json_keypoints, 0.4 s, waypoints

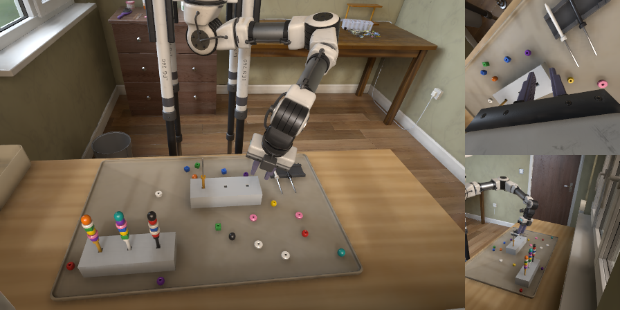R 647 130 860, -29 -10 -95, 34 92 -20, 28. Base. Camera 1180 -34 1366, -76 12 -63, 11 99 5
{"arm": {"points": [681.5, 142.4, 973.9, 639.1, 107.7, 864.4, 655.5, 152.2, 854.7]}, "base": [0.0, 0.0, 0.000]}

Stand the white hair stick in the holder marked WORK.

{"arm": {"points": [716.4, 172.6, 947.8, 644.6, 147.7, 851.8, 649.6, 195.7, 847.9]}, "base": [-0.3, 0.1, 0.000]}
